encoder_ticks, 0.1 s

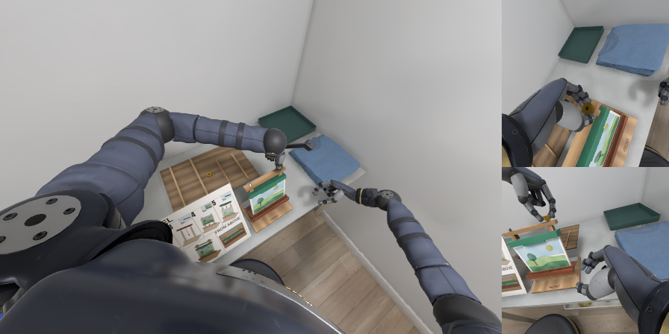R joints 28 33 -39 69 104 -60 -24, 498 -123 945, -44 62 -65, 82 58 0, 25, tips 16 27 124, 23 68 126, 7 67 125, -10 40 66, -22 39 60. L joints 70 32 -91 106 42 -79 98, 517 69 1041, -13 -17 -98, -95 -26 17, 19, tips 16 -30 124, 24 -66 125, 6 -64 125, -10 -40 62, -21 -39 56. Torso joints 886. Base. Head 22 55. Camera 117 28 1586, 53 21 -82, 38 -93 0
2363,2420,1599,2829,3234,1363,1775,25,16,27,124,23,68,126,7,67,125,-10,40,66,-22,39,60,2845,2412,1013,3257,2531,1153,3164,19,16,-30,124,24,-66,125,6,-64,125,-10,-40,62,-21,-39,56,886,0,0,2048,2299,2673

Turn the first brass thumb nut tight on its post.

2363,2421,1599,2830,3234,1363,1775,25,16,27,124,23,68,126,7,67,125,-10,40,66,-21,39,60,2847,2497,995,3279,2549,1394,2876,5,16,-43,121,23,-58,123,6,-59,123,-10,-40,59,-21,-39,54,886,0,0,2048,2297,2674
